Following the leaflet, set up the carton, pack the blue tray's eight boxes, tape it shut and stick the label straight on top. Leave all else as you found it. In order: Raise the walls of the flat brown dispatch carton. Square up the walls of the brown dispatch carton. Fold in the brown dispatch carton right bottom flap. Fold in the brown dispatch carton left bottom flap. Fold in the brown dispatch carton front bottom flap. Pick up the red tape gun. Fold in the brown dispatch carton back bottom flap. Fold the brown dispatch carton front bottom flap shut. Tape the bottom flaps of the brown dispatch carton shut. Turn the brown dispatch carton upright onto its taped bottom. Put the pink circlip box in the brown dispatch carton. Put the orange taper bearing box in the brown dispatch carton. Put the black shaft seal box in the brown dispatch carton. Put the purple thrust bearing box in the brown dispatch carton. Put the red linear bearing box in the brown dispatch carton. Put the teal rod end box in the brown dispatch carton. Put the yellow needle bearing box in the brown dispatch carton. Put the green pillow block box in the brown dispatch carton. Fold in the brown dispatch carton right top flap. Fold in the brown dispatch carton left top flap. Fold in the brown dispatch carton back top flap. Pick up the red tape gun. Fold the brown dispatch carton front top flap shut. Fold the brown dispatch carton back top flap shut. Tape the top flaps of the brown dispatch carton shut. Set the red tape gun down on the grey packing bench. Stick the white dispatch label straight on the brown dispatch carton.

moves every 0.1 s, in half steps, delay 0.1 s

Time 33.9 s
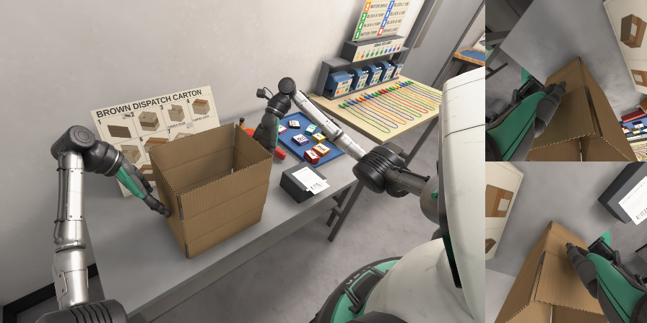C541 R509615393423522440533594492026t555604574i526643599m505647609r482644598l460624584e596603366 L462615361584521551503406533028t555396574i527356597m505350605r482355598l461379588e455601269

R556494522509500508500i501500499m500506493 L459494454511500507500i500499498m500496497
Ri500499500m500505495 Li500497497m500496496r500500501
R501500502i500499500m500503497 Lm500497497
Ri500504495
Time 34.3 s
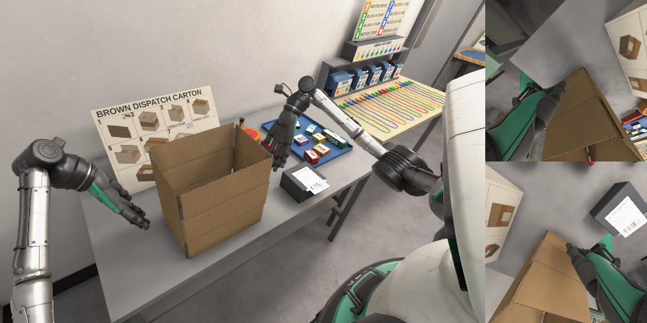C541 R520614397422521442527596498027t555604574i526640601m505652603r482645597l460624584e608602367 L454614352583521552508404526029t555396574i526358599m504348603r482355597l460380588e451601259

Li501499498
Li500500499
Li500501500
R502498499i500499500 L500498497
